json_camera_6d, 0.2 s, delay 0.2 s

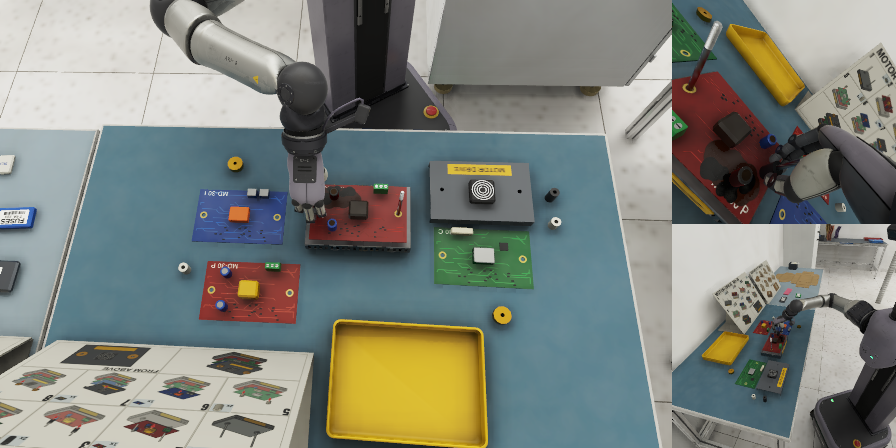R -30 -31 778, 5 36 93, -5 93 -36, 9, tips 13 27 104, 20 49 105, 5 49 105, -8 34 52. Base. Camera 775, -5 -36 -93
{"arm": {"position": [-0.030, -0.031, 0.778], "rotation": [0.998, 0.028, -0.060, -0.048, 0.932, -0.359], "gripper": 0.009, "thumb": [0.013, 0.027, 0.104], "index": [0.020, 0.049, 0.105], "middle": [0.005, 0.049, 0.105], "ring": [-0.008, 0.034, 0.052]}, "base": [0.000, 0.000, 0.000]}

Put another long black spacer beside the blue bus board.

{"arm": {"position": [-0.031, -0.040, 0.754], "rotation": [0.998, 0.028, -0.059, -0.048, 0.933, -0.357], "gripper": 0.000, "thumb": [0.013, 0.037, 0.101], "index": [0.018, 0.043, 0.103], "middle": [0.005, 0.046, 0.103], "ring": [-0.008, 0.034, 0.050]}, "base": [0.000, 0.000, 0.000]}
